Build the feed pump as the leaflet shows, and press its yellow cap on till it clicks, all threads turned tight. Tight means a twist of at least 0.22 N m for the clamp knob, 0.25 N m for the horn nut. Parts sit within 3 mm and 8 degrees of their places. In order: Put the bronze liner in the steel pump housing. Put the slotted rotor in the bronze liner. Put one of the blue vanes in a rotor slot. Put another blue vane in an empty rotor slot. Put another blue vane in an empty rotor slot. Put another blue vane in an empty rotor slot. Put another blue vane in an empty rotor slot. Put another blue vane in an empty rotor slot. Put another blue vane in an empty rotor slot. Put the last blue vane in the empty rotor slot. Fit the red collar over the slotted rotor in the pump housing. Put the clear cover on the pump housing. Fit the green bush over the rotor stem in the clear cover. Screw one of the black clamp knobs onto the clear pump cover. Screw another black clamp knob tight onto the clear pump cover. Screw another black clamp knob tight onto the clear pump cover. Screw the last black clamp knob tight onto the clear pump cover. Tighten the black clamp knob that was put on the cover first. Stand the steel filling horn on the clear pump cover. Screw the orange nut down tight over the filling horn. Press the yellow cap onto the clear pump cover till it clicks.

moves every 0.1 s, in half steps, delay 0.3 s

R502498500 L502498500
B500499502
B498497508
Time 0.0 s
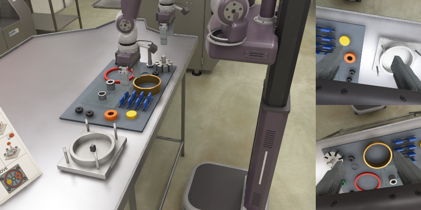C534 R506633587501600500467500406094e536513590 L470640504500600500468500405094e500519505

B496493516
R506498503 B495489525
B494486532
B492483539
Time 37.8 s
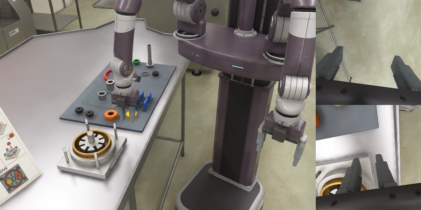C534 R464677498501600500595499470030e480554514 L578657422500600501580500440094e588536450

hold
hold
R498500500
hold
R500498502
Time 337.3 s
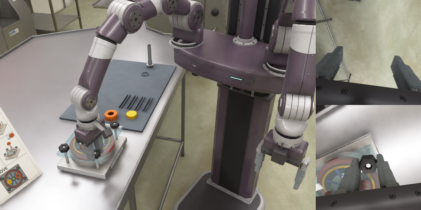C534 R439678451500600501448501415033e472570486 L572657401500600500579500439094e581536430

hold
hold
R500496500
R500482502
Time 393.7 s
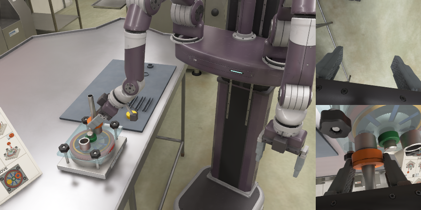C534 R432668486430570514482501402055e486562497 L575657412500600500580500440094e584536440

R507498505498564502500
R507498505500564502500
R509500505500564502500
R510500503500564502500
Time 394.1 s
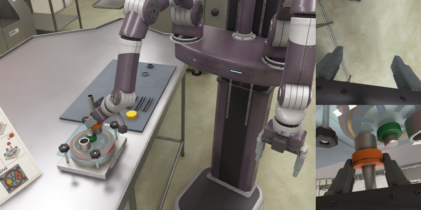C534 R433669487445571545437501422055e484567490 L575657412500600500580500440094e584536440

R510500503500564502500
R510500503500564502500
R510500503500566502500
R510500501500564502500
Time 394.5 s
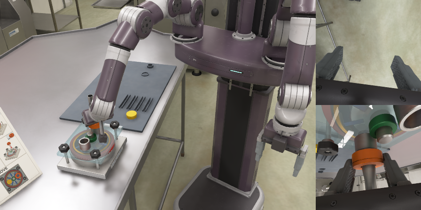C534 R434669488473570566408501461055e478577488 L575657412500600500580500440094e584536440

R510498501500544502500
R508498501500518502500
hold
R506498501500502500500
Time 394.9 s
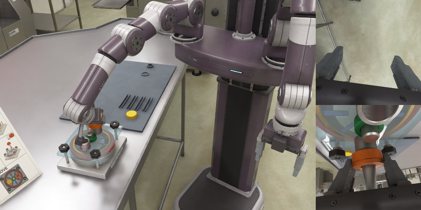C534 R435669488507570571400501509055e471593491 L575657412500600500580500440094e584536440

hold
hold
R504498502
hold
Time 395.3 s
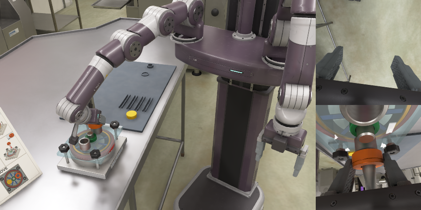C534 R435669488513570570401501517055e470596492 L575657412500600500580500440094e585536440

hold
hold
hold
hold
